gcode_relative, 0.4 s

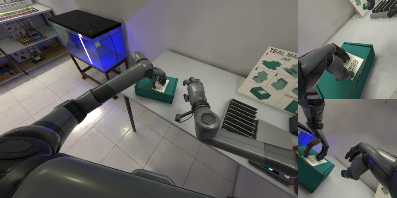R 533 -74 959, 69 17 -70, 70 10 71, 40, tips 16 19 123, 26 75 125, 6 75 124, -15 75 121. L 616 75 879, -4 -6 -100, -76 65 -1, 40, tips 17 -18 124, 26 -75 125, 6 -74 123, -15 -75 121. Base. Camera 121 17 1380, 59 14 -79, 23 -97 0

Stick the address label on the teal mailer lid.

T1 G91 G1 X0.0 Y0.0 Z0.0 A0.0 B0.0 C0.0 S39.9
T2 G91 G1 X-6.4 Y-26.6 Z10.9 A0.0 B0.0 C0.0 S33.8
T2 M100 (thumb) 0.4 -6.0 -0.5
T2 M100 (index) -0.2 4.0 0.0
T2 M100 (middle) 0.0 2.8 0.6
T2 M100 (ring) 0.3 5.1 -0.1
